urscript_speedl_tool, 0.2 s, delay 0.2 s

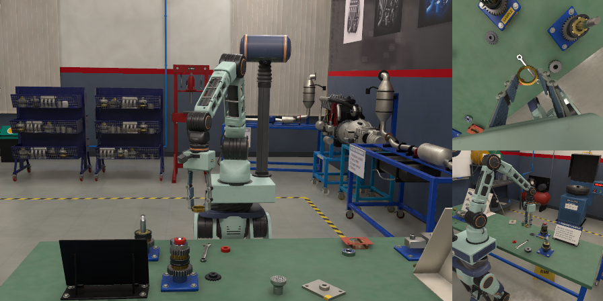R -84 435 1555, 1 100 0, -91 1 41, 50. Base. Camera 628, 0 16 99, 100 -2 0

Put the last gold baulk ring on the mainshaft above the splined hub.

speedl(in_tool([0.098, 0.226, -0.015, 0.00, 0.00, 0.00]), a=5)
rq_move(179)
set_base([0.000, 0.000, 0.00])
